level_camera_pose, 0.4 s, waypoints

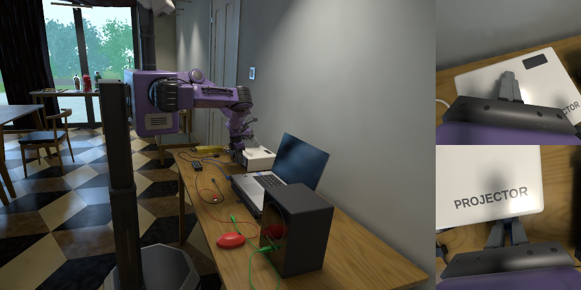R 143 525 1320, 22 97 7, 33 -1 -95, 20. L 260 476 1462, 68 73 -11, -18 1 -98, 0. Base. Camera 585, 1 31 95, 100 -3 0
R536631580522597507533499405020 L565619616568573489482501402000 B500500500

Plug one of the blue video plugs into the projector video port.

R537632581523597507532499405000 L566620616567573488482500402000
